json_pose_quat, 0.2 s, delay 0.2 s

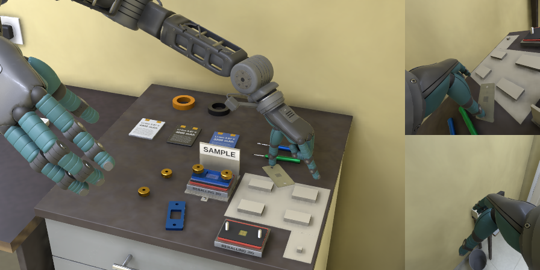R 571 -60 1243, 46 52 -72, 81 -58 10, 96, tips 15 -12 123, 21 106 124, 4 106 125, -13 107 122. L 468 543 830, 13 0 -99, -99 0 -13, 67, tips 14 8 124, 15 -105 124, 6 -43 74, -10 -40 66. Base. Camera 966 -362 1547, -54 65 -53, 77 64 -1
{"right": {"position": [0.571, -0.060, 1.243], "rotation": [0.129, -0.818, -0.439, -0.349], "gripper": 0.096, "thumb": [0.015, -0.012, 0.123], "index": [0.021, 0.106, 0.124], "middle": [0.004, 0.106, 0.125], "ring": [-0.013, 0.107, 0.122]}, "left": {"position": [0.468, 0.543, 0.830], "rotation": [0.047, -0.704, 0.707, -0.048], "gripper": 0.067, "thumb": [0.014, 0.008, 0.124], "index": [0.015, -0.105, 0.124], "middle": [0.006, -0.043, 0.074], "ring": [-0.010, -0.040, 0.066]}, "base": [0.000, 0.000, 0.000]}

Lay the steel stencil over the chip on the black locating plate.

{"left": {"position": [0.469, 0.543, 0.848], "rotation": [0.048, -0.704, 0.707, -0.049], "gripper": 0.069, "thumb": [0.015, 0.011, 0.124], "middle": [0.006, -0.044, 0.074]}}
